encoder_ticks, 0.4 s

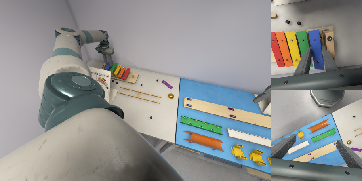R joints 112 32 -89 112 -68 95 -99, 511 -107 1268, 0 0 -100, 0 100 0, 128. L joints 51 79 -74 50 100 -70 3, 413 840 899, -3 -2 -100, -56 83 0, 32. Torso joints 831. Base. Head 51 52. Camera 102 61 1548, 38 47 -80, 78 -63 0
3318,2407,1039,3317,1272,3125,924,128,2631,2944,1201,2620,3182,1251,2077,32,831,0,0,2048,2627,2645

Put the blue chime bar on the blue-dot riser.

3319,2406,1039,3317,1272,3125,924,128,2623,2937,1201,2610,3186,1259,2071,30,831,0,0,2048,2627,2645
